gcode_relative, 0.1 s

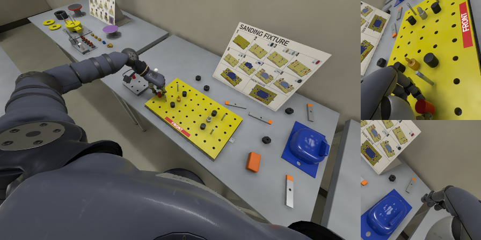R 361 -469 318, 0 0 -100, 100 -8 0, 96, tips 15 -12 123, 21 106 124, 4 106 125, -13 107 122, -28 104 102. L 497 296 50, 0 0 -100, -17 98 0, 8, tips 15 -31 124, 16 -63 124, 7 -45 63, -10 -43 56, -22 -42 51. Base. Head 21 61. Camera 111 23 580, 45 17 -88, 36 -93 0

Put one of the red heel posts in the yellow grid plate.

T2 G91 G1 X0.0 Y0.0 Z0.0 A0.0 B0.0 C0.0 S0.0
T2 M100 (thumb) -0.5 5.5 1.5
T2 M100 (index) -0.9 -5.0 1.5
